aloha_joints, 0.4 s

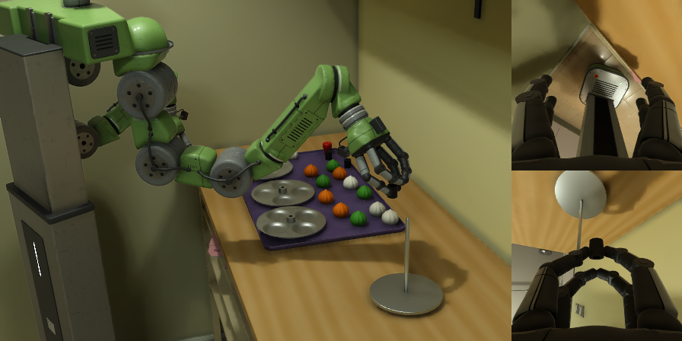R joints 48 4 63 72 112 126 68, 374 -672 1080, 8 -67 -74, 99 11 0, 15, tips 18 -15 146, 18 16 147, -18 6 143, -18 -7 143. L joints -1 -60 91 85 111 158 -140, 344 193 901, 0 0 -100, 31 -95 0, 126, tips 18 74 147, 18 -74 147, -18 -74 147, -18 74 147. Torso joints 673. Base. Camera -632 -1531 1663, 55 74 -38, 78 -62 -6
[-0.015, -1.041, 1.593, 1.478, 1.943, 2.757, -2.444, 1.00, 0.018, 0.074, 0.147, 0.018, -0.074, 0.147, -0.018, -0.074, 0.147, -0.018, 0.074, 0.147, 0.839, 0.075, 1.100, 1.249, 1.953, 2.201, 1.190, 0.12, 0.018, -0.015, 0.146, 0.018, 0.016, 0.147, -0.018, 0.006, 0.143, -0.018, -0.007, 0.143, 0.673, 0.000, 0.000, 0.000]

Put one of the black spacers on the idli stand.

[-0.014, -1.040, 1.593, 1.476, 1.943, 2.756, -2.445, 1.00, 0.018, 0.074, 0.147, 0.018, -0.074, 0.147, -0.018, -0.074, 0.147, -0.018, 0.074, 0.147, 0.995, 0.234, 0.979, 1.171, 2.124, 2.076, 1.191, 0.00, 0.018, -0.005, 0.143, 0.018, -0.001, 0.140, -0.018, 0.000, 0.140, -0.018, -0.001, 0.141, 0.673, 0.000, 0.000, 0.000]
